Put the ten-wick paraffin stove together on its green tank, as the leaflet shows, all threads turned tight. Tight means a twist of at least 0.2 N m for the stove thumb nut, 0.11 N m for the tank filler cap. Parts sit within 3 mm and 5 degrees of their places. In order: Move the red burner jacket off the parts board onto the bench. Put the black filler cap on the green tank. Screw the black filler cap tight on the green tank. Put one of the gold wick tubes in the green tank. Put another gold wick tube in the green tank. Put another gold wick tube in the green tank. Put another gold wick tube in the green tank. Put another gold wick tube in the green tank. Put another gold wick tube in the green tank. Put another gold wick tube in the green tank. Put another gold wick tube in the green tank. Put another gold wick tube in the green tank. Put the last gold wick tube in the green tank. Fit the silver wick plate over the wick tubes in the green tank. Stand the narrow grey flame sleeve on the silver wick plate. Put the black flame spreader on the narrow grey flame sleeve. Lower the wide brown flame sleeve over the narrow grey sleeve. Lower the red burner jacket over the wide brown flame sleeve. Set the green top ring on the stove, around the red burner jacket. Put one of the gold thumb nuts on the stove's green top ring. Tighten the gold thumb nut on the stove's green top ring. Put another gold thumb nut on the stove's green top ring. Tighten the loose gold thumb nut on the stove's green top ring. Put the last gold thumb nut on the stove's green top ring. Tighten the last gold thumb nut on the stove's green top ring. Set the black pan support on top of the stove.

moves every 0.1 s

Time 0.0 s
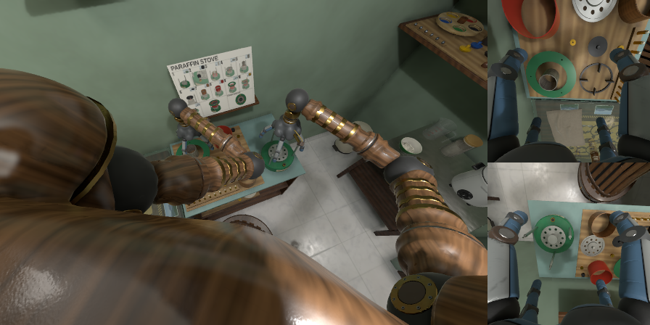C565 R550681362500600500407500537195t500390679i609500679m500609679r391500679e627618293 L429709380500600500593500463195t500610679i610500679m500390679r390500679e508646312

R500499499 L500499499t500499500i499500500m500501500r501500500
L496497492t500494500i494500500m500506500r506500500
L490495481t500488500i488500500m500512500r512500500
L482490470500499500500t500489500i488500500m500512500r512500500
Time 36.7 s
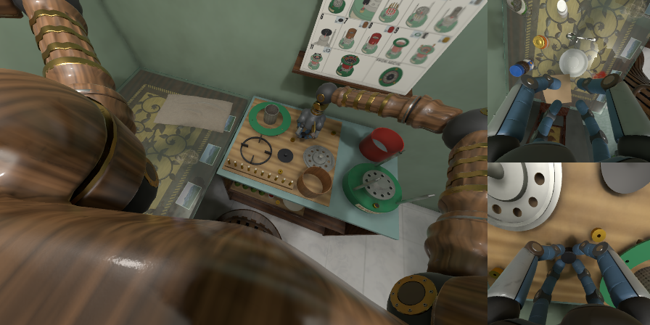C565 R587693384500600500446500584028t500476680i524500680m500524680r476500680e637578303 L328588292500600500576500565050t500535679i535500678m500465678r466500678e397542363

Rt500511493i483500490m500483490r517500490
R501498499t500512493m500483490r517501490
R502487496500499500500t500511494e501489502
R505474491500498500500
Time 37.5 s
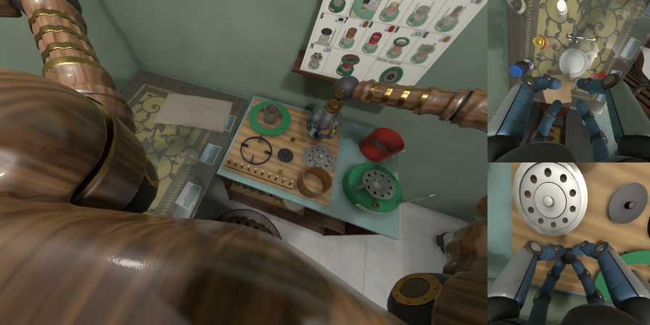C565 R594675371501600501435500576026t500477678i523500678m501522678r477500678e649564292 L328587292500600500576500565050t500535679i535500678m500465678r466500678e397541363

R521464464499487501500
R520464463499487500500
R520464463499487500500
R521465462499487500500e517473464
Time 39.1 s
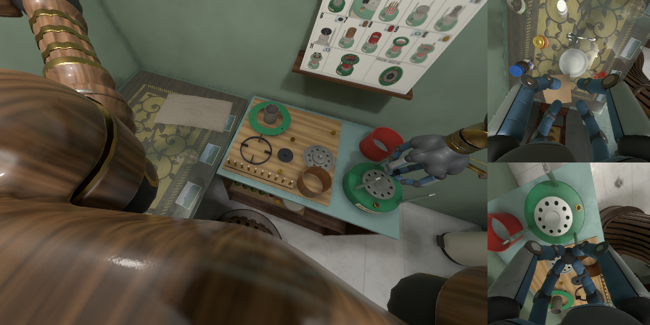C565 R636633300500600501400500490026t500477678i523500678m500522678r477499678e668530208 L327587293500600500576500565050t500535679i535500678m500465678r466500678e397541364

R516525462499487500500e498513466
R514540473500487500500e502524479
R513548480500488500500e504529487
R511549482500488500500
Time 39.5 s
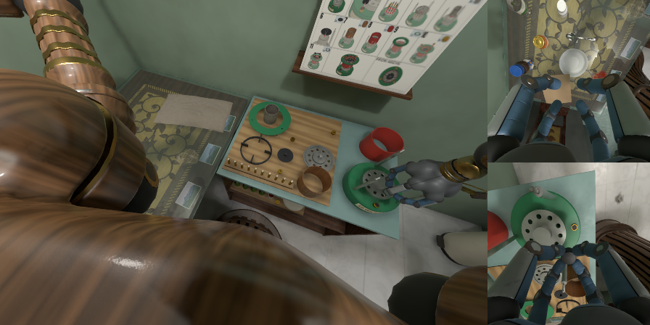C565 R642651288499600501404499471026t500477678i523500678m500522678r477499678e668539196 L327587293500600500576500565050t500535679i535500678m500465678r466500678e397541364

R511548481500488499500
R510546482500489499500
R507538487500493499500e502522499
R504526493500496499500e502514502
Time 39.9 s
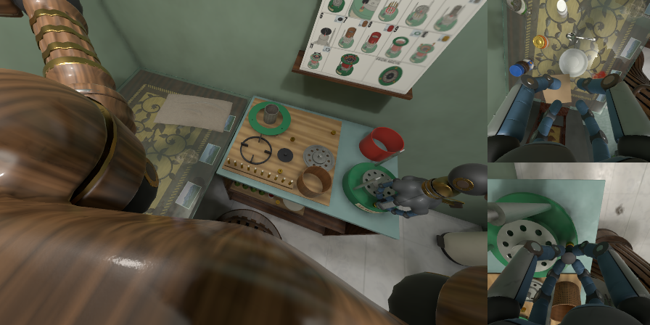C565 R646670282499600500409499458026t500477678i523500678m500522678r477499678e669551192 L327587293500600500576500565050t500535679i535500678m500465678r466500678e397541365

R501513497e502506502
Re501503501
hold
hold
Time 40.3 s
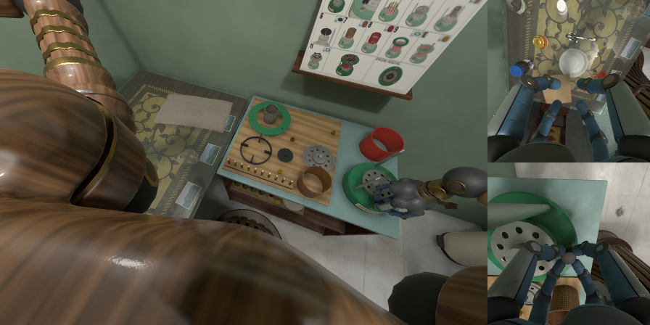C565 R646672282500600500410500457026t500477678i523500678m500522678r477499678e669554192 L327587293500600500576500565050t500535679i535500678m500465678r466500678e397542364

hold
hold
R500504498
R499509498
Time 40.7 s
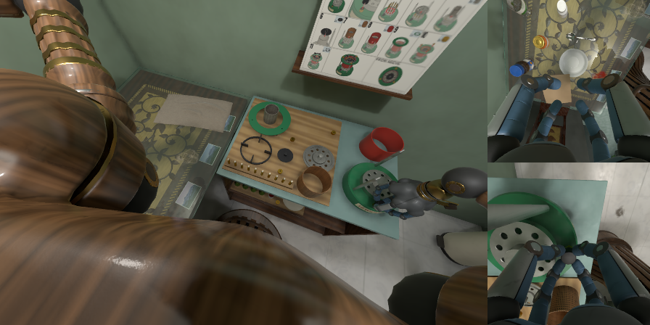C565 R646673282500600500410500457026t500477678i523500678m500522678r477499678e669554192 L327587293500600500576500565050t500535679i535500678m500465678r466500678e397542364

R499509498
R500506499
R500503499
hold
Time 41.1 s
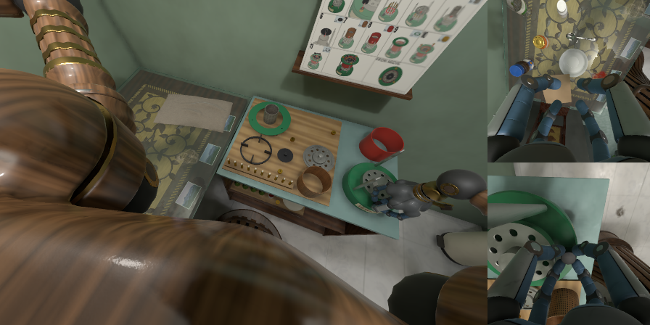C565 R646676281500600500410500457026t500477678i523500678m500522678r477499678e669556193 L327587293500600500576500565050t500535679i535500678m500465678r466500678e397542364

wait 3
Rt500505497i491500496m500491496r508500496
Rt500501500i499500500m500499500r501500500
Rt500499500i501500500m500501500r499500500
Rt500499500i502500500m500502500r499500500
Rt500498499i502500499m500502499r498500499
hold
hold
Rt500501500
R500497499t500500501i501500500m500502500r499500500
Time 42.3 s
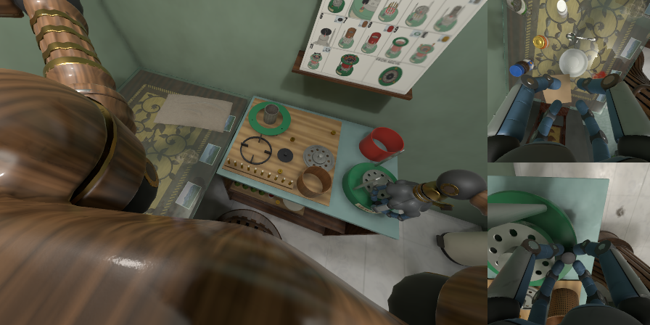C565 R646676281500600500410500457032t500474678i526500678m500526678r474499678e669556193 L327587293500600500576500565050t500535679i535500678m500465678r466500678e397542364

R500492499t500499501i502500501
R500489499m500502501
R500490499r499501501
R499493499
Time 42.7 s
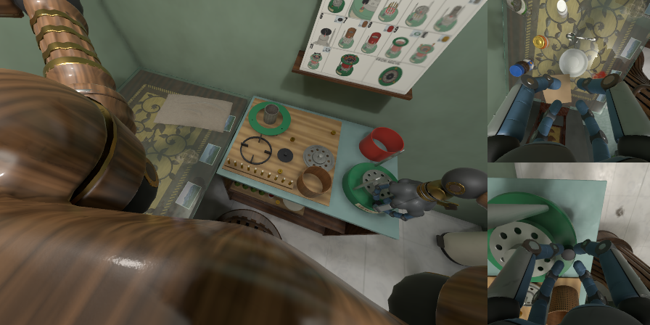C565 R646672281500600500410500457035t500473679i527500679m500528679r473499678e669554192 L327587293500600500576500565050t500535679i535500678m500465678r466500678e397542364

hold
hold
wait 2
Rt500503500i497500500m500497500r504500500
Rt500508500i492500500m500491500r509500500
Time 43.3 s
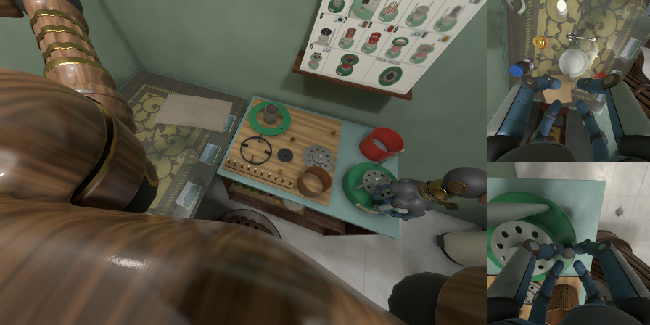C565 R646672281500600500410500457033t500474679i526500679m500527679r474500679e669553192 L327587293500600500576500565050t500535679i535500678m500465678r466500678e397542364

Rt500505500i496500499m500496499r504500499
Rt500504498i493500497m500492497r507500497
Rt500502500i498500500m500497500r503500500
Rt500504501i497500501m500497501r503500501
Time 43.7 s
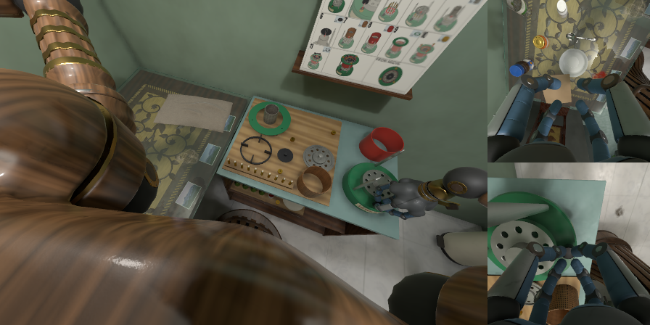C565 R646672281500600500410500457020t500480678i520500678m500520678r480500678e669553192 L327587293500600500576500565050t500535679i534500678m500465678r466500678e397542364

Rt500503501m500497501r503500501
Rt500503500i496500500m500496500r504500500
Rt500505498i493500497m500492497r508500497
Rt500501500i498500500m500498500r502500500
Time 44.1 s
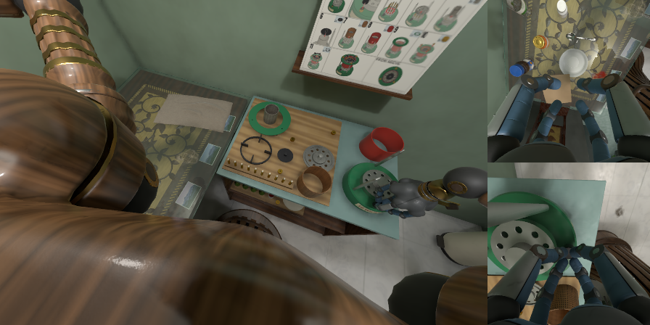C565 R646672281500600500410500457009t500485678i515500678m500514678r486500678e669553192 L327587293500600500576500565050t500535679i535500678m500465678r466500678e397542364

R500500499t500503499i496500498m500496498r504500498
R500503499t500499501i501500501m500502501r498500501
R500506499500504500500i501500501
R500505499500521500500
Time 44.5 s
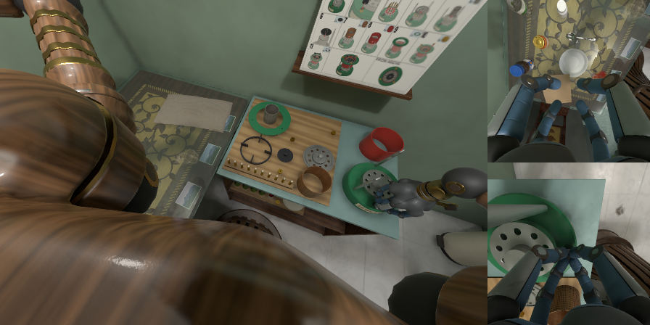C565 R646673281500600500407500463010t500485679i515500678m500514678r486500678e669554192 L327587293500600500576500565050t500535679i535500678m500465678r466500678e397542364

R500503499500539500500e499516496
R500503499500547500500t500499500m500502501r497500501
R501503499500548500500m500503502r497499502
R501503499500548500500i502501502
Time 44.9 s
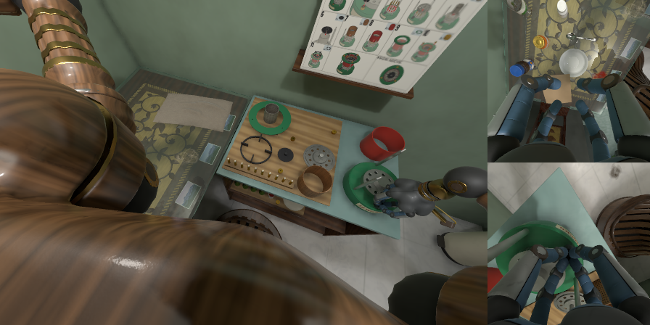C565 R646671282500600500405500531011t500484679i515500678m500514678r486501678e669560188 L327586293500600500576500565050t500535679i534500678m500465678r466500678e397541364

R500504499500549500500r497499502
R500504499500549500500i503501502m499504502r496499502e497521493
R501504499500549500500
R500504499500549500500
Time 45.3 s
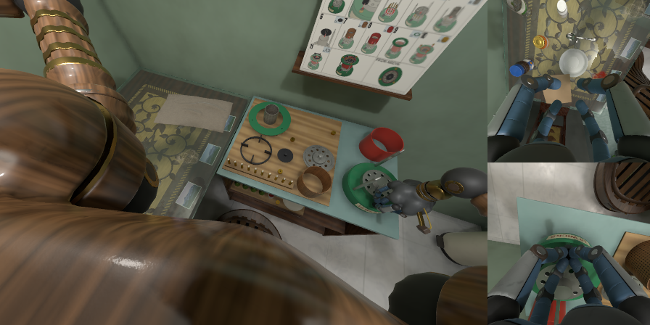C565 R646673282500600500451500587011t500484679i514500678m500514678r486501678e667570185 L328588293500600500576500565050t500535679i535500678m500465678r466500678e397542365

R500504498500548500500i504501502r496498502
R501504498500548500500m499505502e494525495
R501504498499550500500i505501502r495498502e495523496
R500504498499551500500e494525496
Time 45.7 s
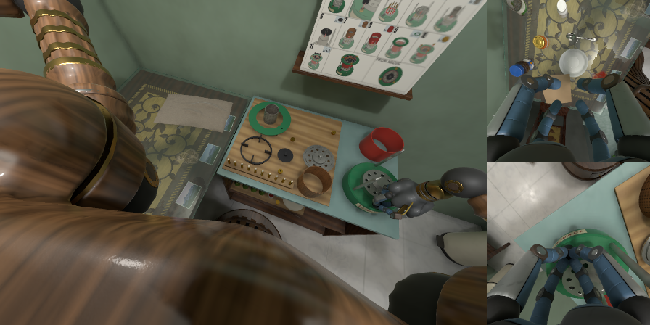C565 R646673282500600500523500597012t500484679i514500678m500515678r485501678e665580182 L328587293500600500576500565050t500535679i535500678m500465678r466500678e397542365

R500504498500551500500i505501503m499505503r495497503e492528495
R500504498500551500500e491528495
R501504498500551500500i505500503e490529497
R501504498499550500500e490530498
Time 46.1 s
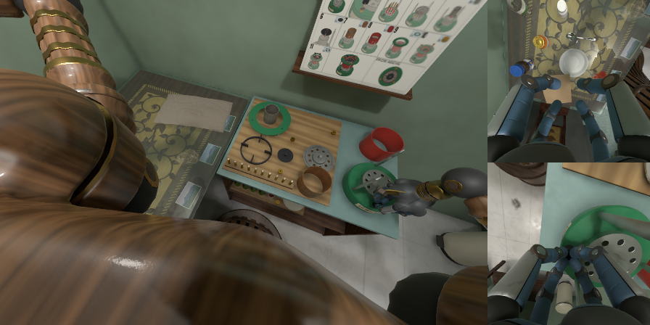C565 R646673282500600500584500554012t500484679i515501679m500516679r485500679e661591179 L328587293500600500576500565050t500535679i535500678m500465678r466500678e397542365

R500502498499535500500i505500502r495498502e494519499
R500499499500514500500
R501498499500489500500i502499500r499500500
R501498498500465500500i498499499r503501499
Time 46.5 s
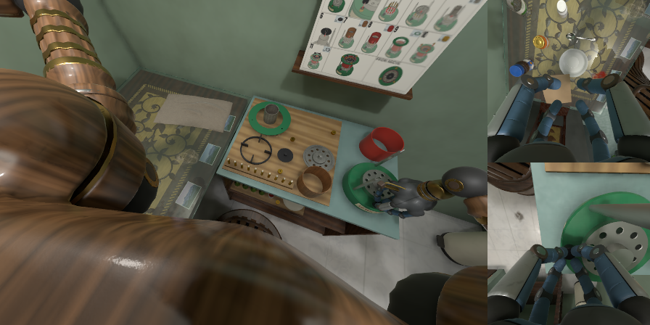C565 R646672282500600500591500542016t500484679i519501681m499519681r481498681e659595179 L327587293500600500576500565050t500535679i535500678m500465678r466500678e397542364

R500499499500453500500i497499499m500498499
R499499499500451500500i497500499m501497498r503501499e510473506
R500499499500451500500m501497498
R500499499500450500500
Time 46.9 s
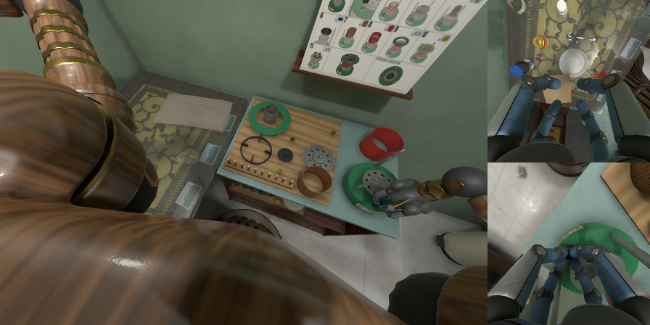C565 R646672282501600500539500592014t500484679i516500679m500517679r484499679e663584181 L327587293500600500576500565050t500535679i535500678m500465678r466500678e397541364

R500500499500450501500
R500500499500451501500m500499500e507475508
R500499499500451500500
R500499499500451500500
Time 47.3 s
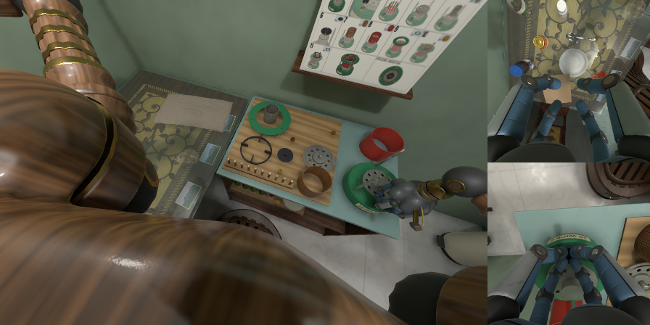C565 R646672282501600500465501594013t500484679i516500679m500516679r484500679e666573184 L327587293500600500576500565050t500535679i535500678m500465678r466500678e397541364

R500499499500451500500
R500499499500450500500e504479509
R500499499500450501500
R500500499500451500500
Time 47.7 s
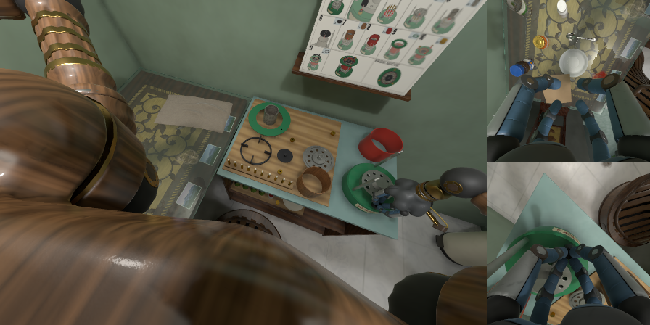C565 R646673282500600500410500543012t500484679i516500679m500516679r484500679e668565187 L327588293500600500576500565050t500535679i535500678m500465678r466500678e397542365

R500501499501452500500
R500499499501453500500
R500499499500453500500e502480510
R500500499500455500500
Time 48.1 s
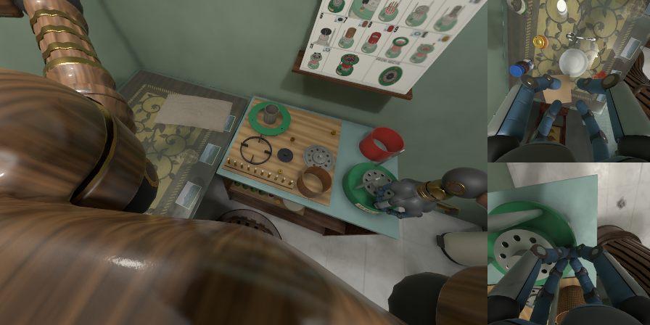C565 R646671282501600500407501464012t500484679i516500679m500516679r484499679e669555191 L327586293500600500576500565050t500535679i534500678m500465678r466500678e397540365

R500502499500471500500
R500505499500492500500
R500505499500517501500
R500505499500538500500r499501500
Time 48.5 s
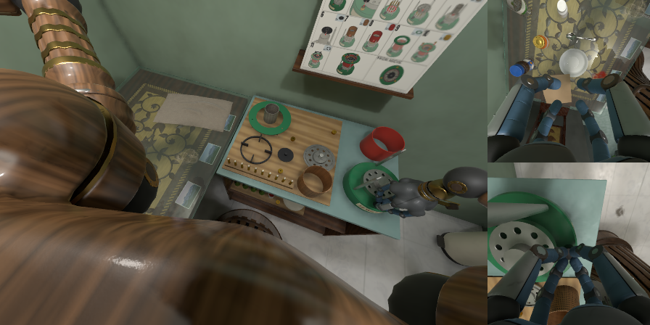C565 R646672282500600500409500458012t500484679i516499679m501515679r485500679e669554191 L327586293500600500576500565050t500535679i535500678m500465678r466500678e397541364

R500505499500547500500e499521494
R500505499500550500500i499501499m498501500e498521492 Le501499501
R501505499500551500500i499502499e498522491
R501504499500551500500m497502501
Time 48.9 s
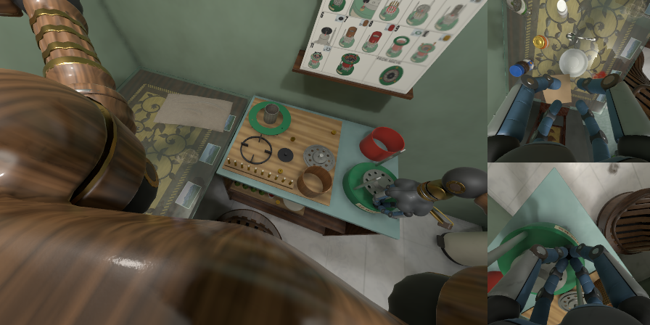C565 R646672282500600500407500538012t500484679i517500679m502515678r485500678e668562188 L328586293500600500576500565050t500535679i535500678m500465678r466500678e397541365

R501504498500551500500r498500501
R501504498500551500500
R500504499499551500500m497502501
R501504499499551500500r498499502
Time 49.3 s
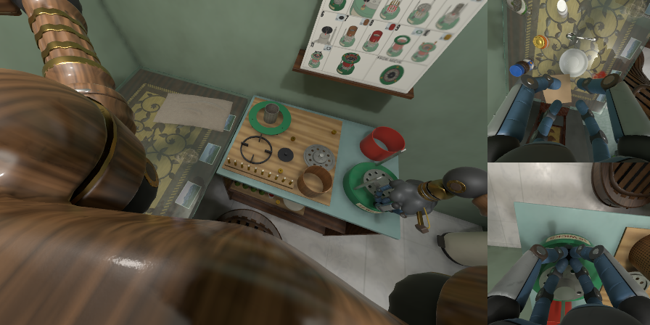C565 R646672282500600500459500591012t500484679i516501678m500515678r485500678e666572184 L327586293500600500576500565050t500535679i534500678m500465678r466500678e397541364

R501504498499551500500i500499500m497502502
R500504498499551500500
R500504498500551500500e492525496
R500505498500551500500e491526496
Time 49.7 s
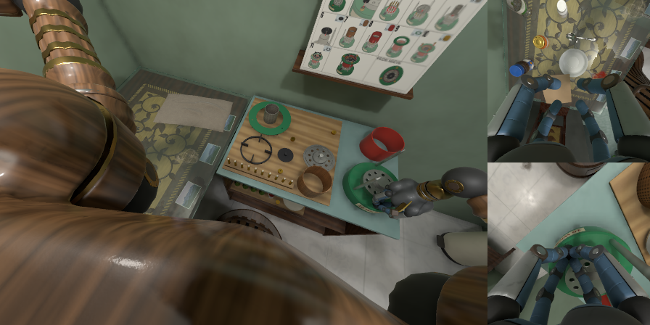C565 R646673282500600500533500594012t500484679i516500679m500515679r485501679e663584180 L327587293500600500576500565050t500535679i535500678m500465678r466500678e397542364

R500505498500551500500e491527497
R500505498499551500500
R500505498499550501500r497499502
R500505497500544501500m498502501
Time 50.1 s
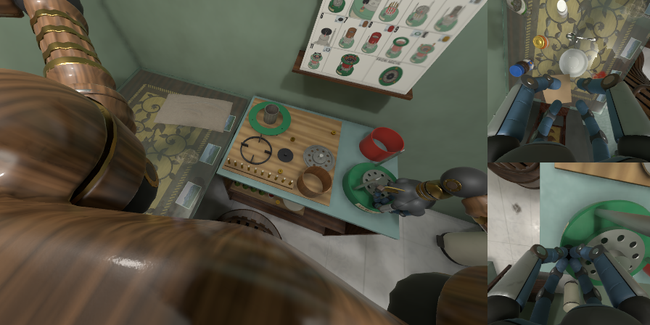C565 R646673282500600500588500547012t500484679i516500679m500515679r485501679e659596179 L328587293500600500576500565050t500535679i535500678m500465678r466500678e397542364

R500505497500526501500
Rr496498502
hold
Rm498503501
R499504498r495498502
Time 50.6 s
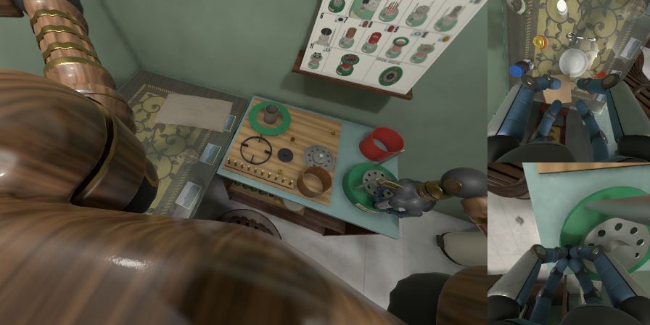C565 R646673282500600500594500535012t500484679i516500679m500516679r486500678e657600178 L328587293500600500576500565050t500535679i535500678m500465678r466500678e397542364

R499500498
R500498498500495500500
R500498498500476500500m499501501e507483503
R500498499500458500500m501499500r501501499
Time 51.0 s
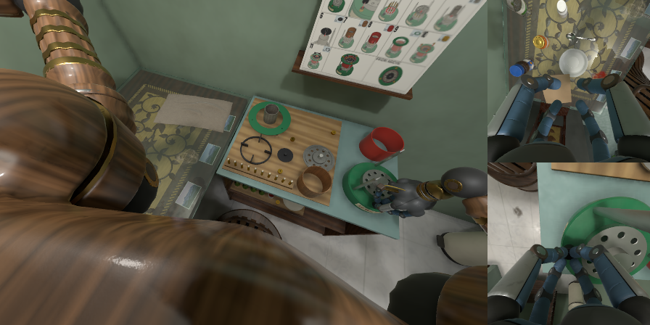C565 R646673281500600500582500557015t500484679i516500679m498518680r481499680e659597178 L327587293500600500576500565050t500535679i535500678m500465678r466500678e397542364

R500499499500452500500m502498499r503501499
R500499499500451500500r503501499e510473506
R500499499500450501500
R500499499500450501500
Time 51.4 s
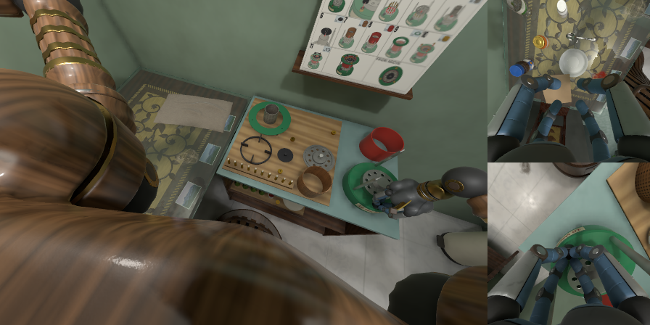C565 R646672281500600500520500598013t500484679i516500679m500516679r484500679e663585180 L327587293500600500576500565050t500535679i535500678m500465678r466500678e397542364

R500500499500451500500
R500499499500451500500e507476508
R500499499500451500500
R500500499500451500500
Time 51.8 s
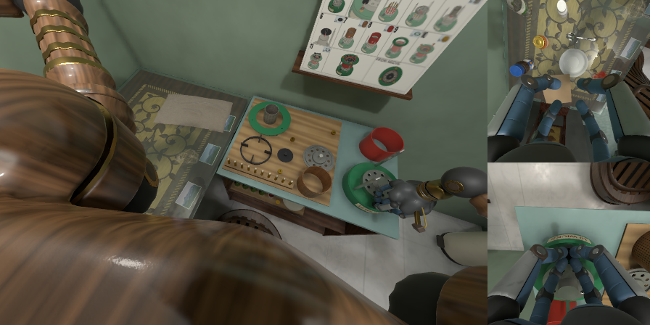C565 R646673282501600500456501590013t500484679i516500679m500516679r484500679e666575183 L327587293500600500576500565050t500535679i535500678m500465678r466500678e397542364

R499500499500451501500e506476508
R500499499500450501500
R500499499500450500500
R500499499501452500500
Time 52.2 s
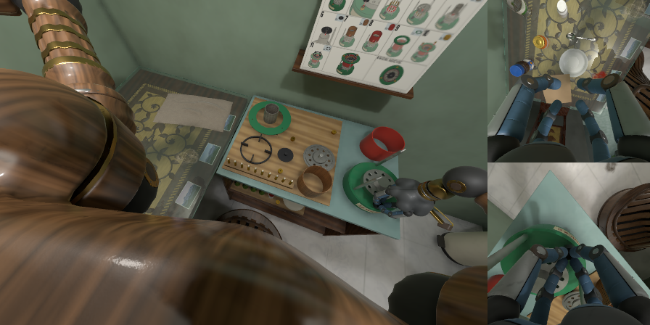C565 R646672281500600500406500534013t500484679i516500679m500516679r484500679e668564187 L327586293500600500576500565050t500535679i535500678m500465678r466500678e397541364

R500499499501453500500e503482507
R500500499500453500500
R500500499500453500500
R500502499500462500500
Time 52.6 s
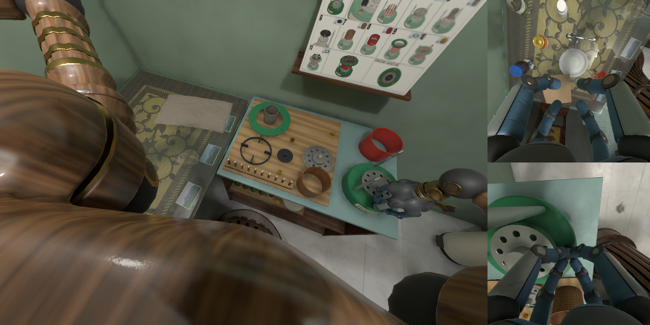C565 R646674281500600500410500457013t500484679i516500679m500516679r484500679e669558190 L327588293500600500576500565050t500535679i535500678m500465678r466500678e397542365

R501504499500481500500
R500505499500504500500
R500505498500528500500e499513496
R501505498500544500500e499519492
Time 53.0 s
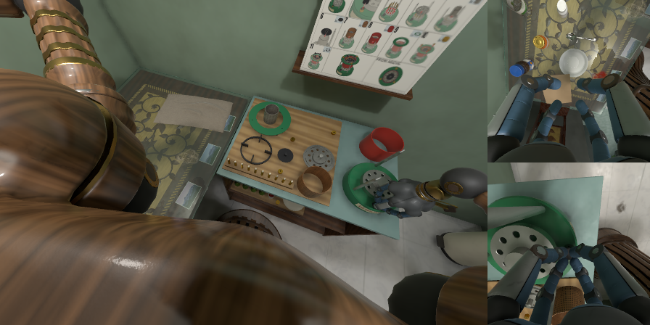C565 R646672282500600500404500473013t500484679i516499678m500516679r485500678e669557191 L328587293500600500576500565050t500535679i535500678m500465678r466500678e397541365

R501504498500549500500i500502501r498500501e498521490
R501505498500550500500
R500505498500551500500
R500505499500552500500m500499500
